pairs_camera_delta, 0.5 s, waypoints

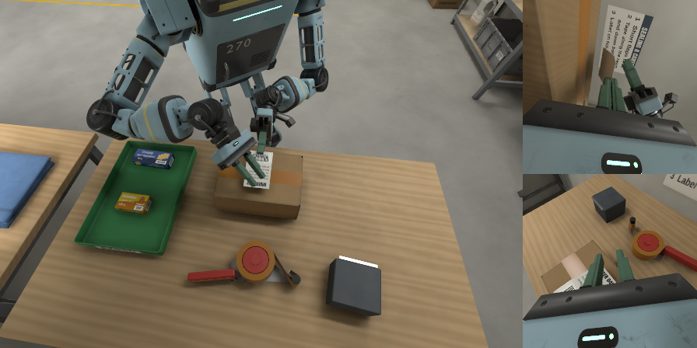R -13 11 653, 60 77 21, -62 61 -49, 24. L -2 -70 745, -13 89 -43, -4 -44 -90, 0. Base. Camera 1520, -1 -54 -84

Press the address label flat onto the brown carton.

R: position x=+0 y=-34 z=+24 rotation rx=+8.7 ry=-10.6 rz=-8.6 | L: position x=+1 y=-1 z=+0 rotation rx=+0.3 ry=-0.3 rz=-0.2 grip=+1 | base forward=+0 left=+0 turn_left=+0.0
